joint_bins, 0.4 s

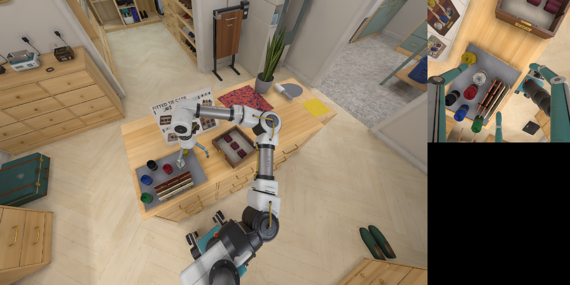R joints 121 45 -95 101 -71 99 63, 487 -145 197, 0 0 -100, -99 12 0, 162, tips 0 -88 200, 76 44 200, -76 44 200. Torso joints 275. Camera 122 -47 924, 43 -29 -85, -56 -83 0

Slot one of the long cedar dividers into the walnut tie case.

125 98 131 118 131 122 147 189 128 140 128 118 123 128 138 123 128 128
